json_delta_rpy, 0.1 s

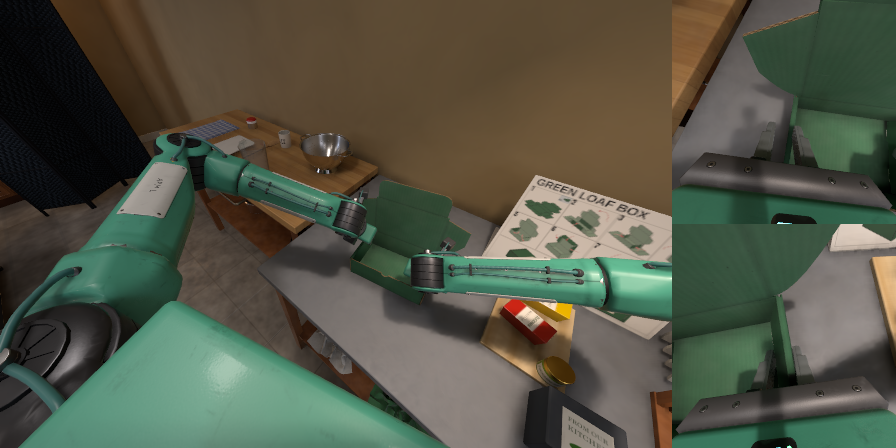R 571 -68 55, 56 -14 -82, -16 -99 6, 26. L 606 160 111, 57 0 -82, -13 -99 -9, 26. Base. Head 24 45. Camera 131 34 646, 64 29 -71, 41 -91 0

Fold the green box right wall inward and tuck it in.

{"right": {"position": {"x": 0.6, "y": -3.5, "z": -4.3}, "grip": 0.17}}
